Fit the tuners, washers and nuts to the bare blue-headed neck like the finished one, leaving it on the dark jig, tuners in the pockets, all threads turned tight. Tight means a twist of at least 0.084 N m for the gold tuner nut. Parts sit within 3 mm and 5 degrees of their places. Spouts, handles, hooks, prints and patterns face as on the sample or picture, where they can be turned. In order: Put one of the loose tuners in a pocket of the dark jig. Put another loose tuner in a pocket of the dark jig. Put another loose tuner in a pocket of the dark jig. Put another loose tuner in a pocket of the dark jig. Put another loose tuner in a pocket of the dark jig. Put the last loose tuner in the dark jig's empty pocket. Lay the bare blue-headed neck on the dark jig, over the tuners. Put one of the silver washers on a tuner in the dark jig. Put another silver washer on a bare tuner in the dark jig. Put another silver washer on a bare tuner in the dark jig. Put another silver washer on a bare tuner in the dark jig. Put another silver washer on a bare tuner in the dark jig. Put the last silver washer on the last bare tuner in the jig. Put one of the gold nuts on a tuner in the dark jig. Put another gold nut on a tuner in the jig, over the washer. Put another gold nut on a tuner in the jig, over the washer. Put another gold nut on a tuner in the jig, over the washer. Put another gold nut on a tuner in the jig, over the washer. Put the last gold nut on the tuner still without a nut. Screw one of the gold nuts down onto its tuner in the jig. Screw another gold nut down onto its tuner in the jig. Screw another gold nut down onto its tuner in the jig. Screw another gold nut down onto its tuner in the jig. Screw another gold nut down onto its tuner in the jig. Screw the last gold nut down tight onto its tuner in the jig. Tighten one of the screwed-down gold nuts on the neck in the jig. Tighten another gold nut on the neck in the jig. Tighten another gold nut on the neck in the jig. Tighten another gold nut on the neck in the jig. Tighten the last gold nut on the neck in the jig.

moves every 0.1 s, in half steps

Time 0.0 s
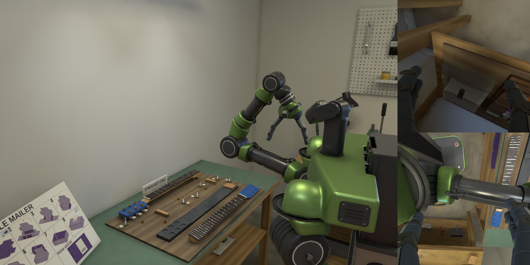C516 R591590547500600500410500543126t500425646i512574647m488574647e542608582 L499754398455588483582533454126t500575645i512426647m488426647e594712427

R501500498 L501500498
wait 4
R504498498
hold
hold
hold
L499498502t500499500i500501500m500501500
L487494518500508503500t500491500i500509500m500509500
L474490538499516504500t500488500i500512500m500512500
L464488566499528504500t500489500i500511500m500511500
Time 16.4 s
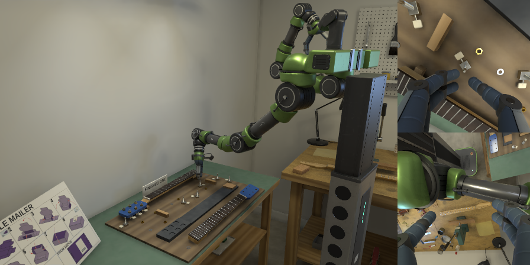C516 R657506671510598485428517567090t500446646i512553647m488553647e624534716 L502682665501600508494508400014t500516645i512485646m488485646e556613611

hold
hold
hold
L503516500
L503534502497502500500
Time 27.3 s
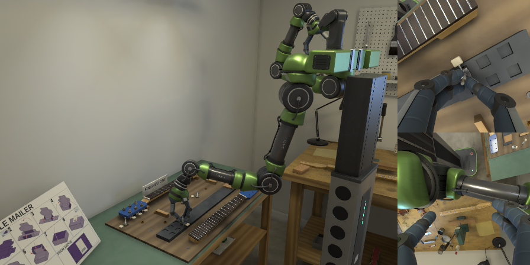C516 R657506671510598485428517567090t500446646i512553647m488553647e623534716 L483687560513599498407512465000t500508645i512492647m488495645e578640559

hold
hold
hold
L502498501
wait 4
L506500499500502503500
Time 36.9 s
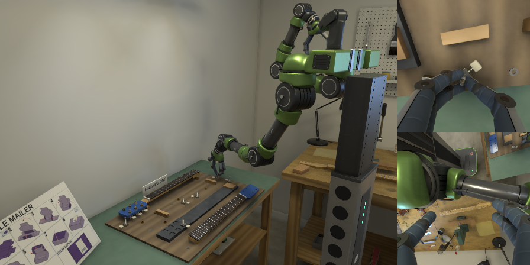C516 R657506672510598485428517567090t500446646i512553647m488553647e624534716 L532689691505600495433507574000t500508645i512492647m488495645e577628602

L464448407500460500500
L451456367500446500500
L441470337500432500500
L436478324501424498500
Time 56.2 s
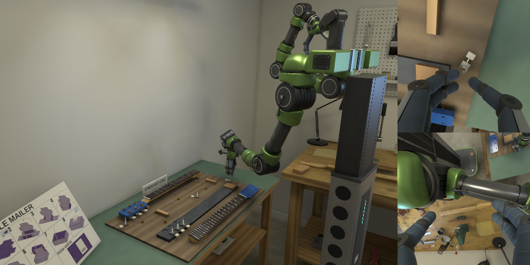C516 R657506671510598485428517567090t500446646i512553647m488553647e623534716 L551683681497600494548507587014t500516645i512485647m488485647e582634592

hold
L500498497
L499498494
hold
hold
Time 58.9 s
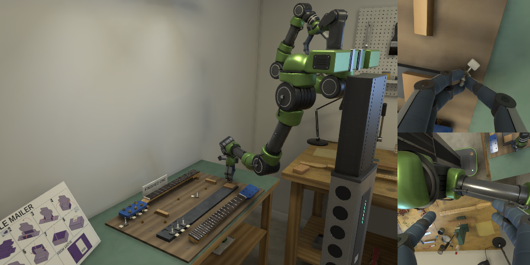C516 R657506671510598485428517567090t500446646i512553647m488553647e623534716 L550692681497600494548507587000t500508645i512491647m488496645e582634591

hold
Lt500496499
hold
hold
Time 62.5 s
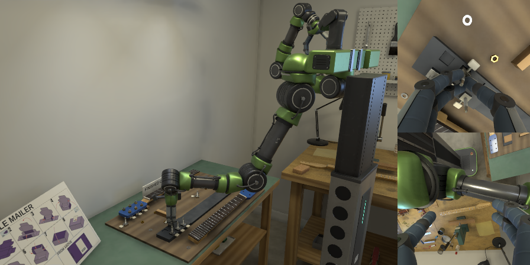C516 R657506671510598485428517567090t500446646i512553647m488553647e623534716 L472687556499600501497499600000t500508645i512492647m488497645e559633551

hold
hold
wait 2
L503498502
hold
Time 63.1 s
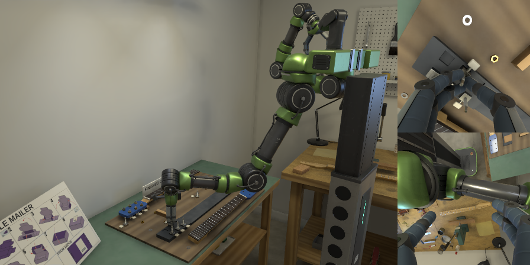C516 R657506671510598485428517567090t500446646i512553647m488553647e623534716 L472687556499600500496500600000t500508645i512492647m488497645e559633551

hold
hold
L503498500
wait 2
L504498501492498507500
L504498501485496511500
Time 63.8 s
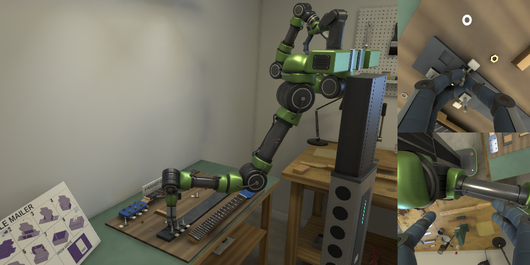C516 R657506671510598485428517567090t500446646i512553647m488553647e623534716 L472687556498600499496501600000t500508645i512492647m488497645e559633551

L504498501485496511500
L503496502t500497499i500508497
hold
hold
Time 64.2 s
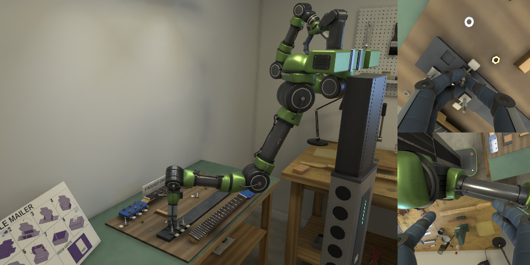C516 R657506671510598485428517567090t500446646i512553647m488553647e623534716 L472687556494600493494507600000t500508645i512492647m488497645e562635552

L501498498499500502500
hold
hold
hold
L501502498
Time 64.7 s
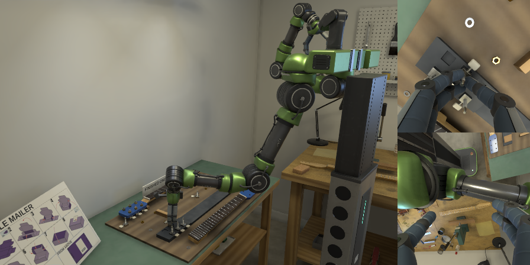C516 R657506671510598485428517567090t500446646i512553647m488553647e623534716 L472687556494600492494507600000t500508645i512492647m488497645e563635553

L501506498501500498500
L501508498
L501510498
L501510498
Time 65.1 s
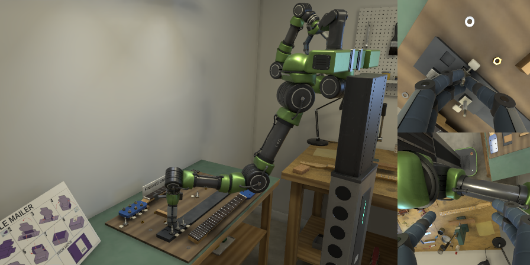C516 R657506671510598485428517567090t500446646i512553647m488553647e623534716 L472689556495600493494507600000t500508645i512492647m488497645e562635552

L501508498
L503504500
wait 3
Lt500498500i500504499
Lt500501500i500501500m500501500
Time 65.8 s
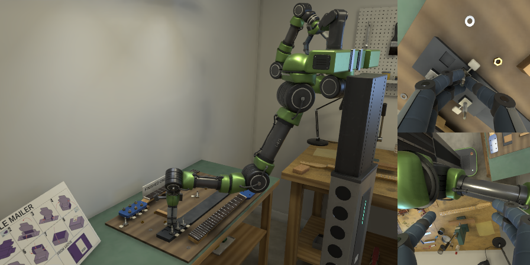C516 R657506671510598485428517567090t500446646i512553647m488553647e623534716 L472689556494600493494507600000t500508646i512492647m488497645e562635552

Lt500502500i500499500m500498500
Lt500503500i500497500m500496500
Lt500504500i500496500m500495500
Lt500506500i500494500m500492501
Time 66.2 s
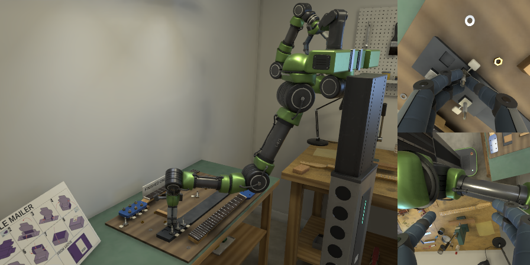C516 R657506671510598485428517567090t500446646i512553647m488553647e623534716 L472690556495600493494507600002t500511645i512490647m488494645e562635552

Lt500506500i500496499m500493501
hold
Lt500501500m500497501
Lt500499500
L501492498
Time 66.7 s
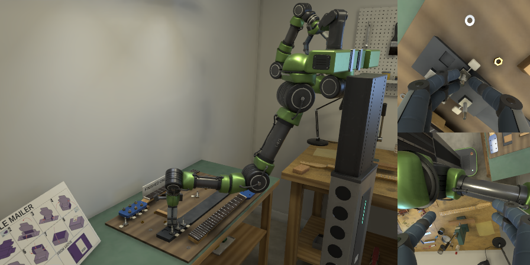C516 R657506671510598485428517567090t500446646i512553647m488553647e623534716 L472690556495600493494507600013t500516645i512486646m488487647e562635552

L501480498m500499500
L501468498
L503458500
L505446506500498500500t500501500i500499500m500499500
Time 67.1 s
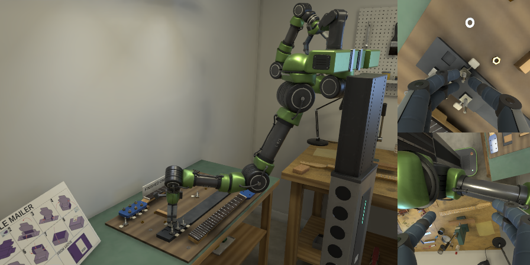C516 R657506671510598485428517567090t500446646i512553647m488553647e623534716 L472686556494600493494507600012t500515645i512486646m488486647e562635552

L509432519500496500500
L521430553501490498500m500499500
L540446598501484498500
L554470639501480496500
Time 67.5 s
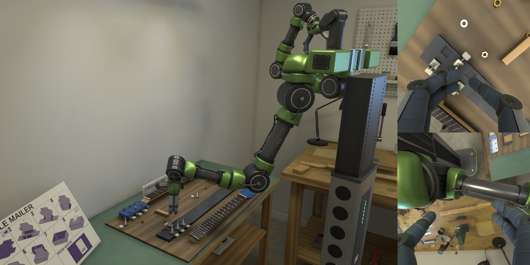C516 R657506671510598485428517567090t500446646i512553647m488553647e623534716 L474676562495600493490507599014t500516645i512485646m488485647e564636554

L565492662501476496500
L568502671501474496500
L570510672502472497500
L568512674502472497500
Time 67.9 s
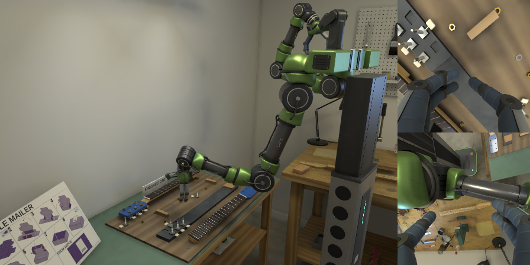C516 R657506671510598485428517567090t500446646i512553647m488553647e623534716 L484676588498600492477507597014t500516645i512485646m488485647e572638561

L570514672504472495500
L568514674504474495500
L570518672502476497500
L563522655502478497500
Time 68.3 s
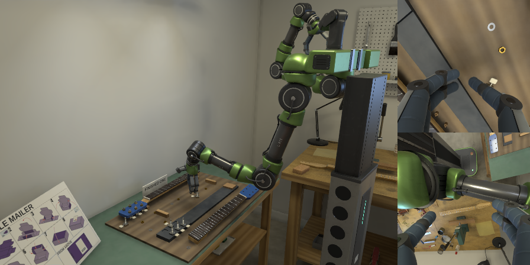C516 R657506671510598485428517567090t500446646i512553647m488553647e623534716 L495678616502600493463508593014t500516645i512485646m488485647e577639567

L551526627503484500500
L536526586503488500500
L520518547
L510508520
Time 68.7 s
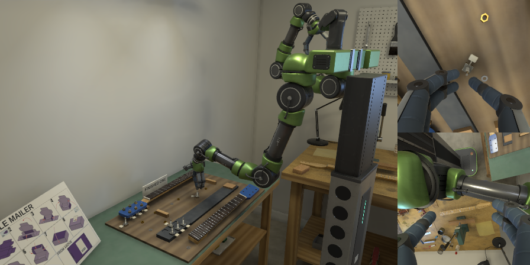C516 R657506671510598485428517567090t500446646i512553647m488553647e623534716 L502682633503600493456507590014t500516645i512485646m488485647e578639571

hold
hold
hold
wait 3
L501500496
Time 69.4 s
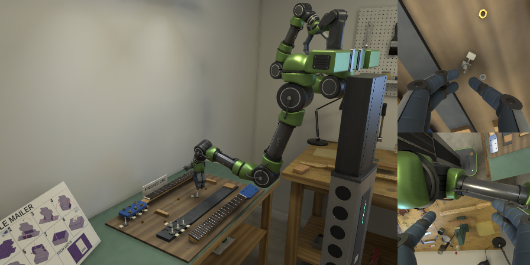C516 R657506671510598485428517567090t500446646i512553647m488553647e623534716 L502683634503600494456507589014t500516645i512485646m488485647e578639571

hold
hold
hold
hold
L500514497
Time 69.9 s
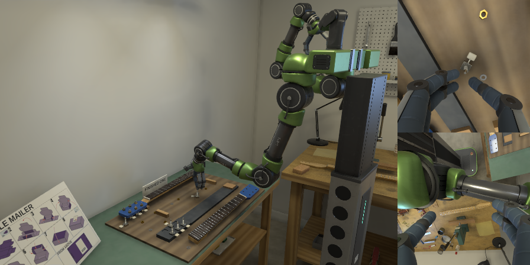C516 R657506671510598485428517567090t500446646i512553647m488553647e623534716 L502683633503600494456507589014t500516645i512485646m488485647e578639571

L498528499
L498542499
L500546500
L501540498
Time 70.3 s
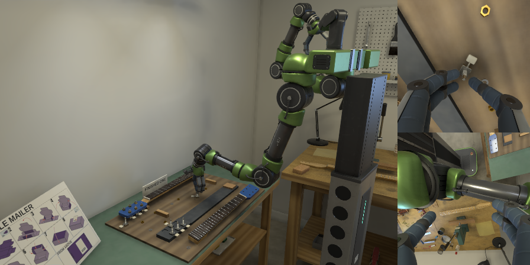C516 R657506671510598485428517567090t500446646i512553647m488553647e623534716 L501689633503600494456507589014t500516645i512485646m488485647e578639571

L501528498500502500500
L502516497
hold
hold
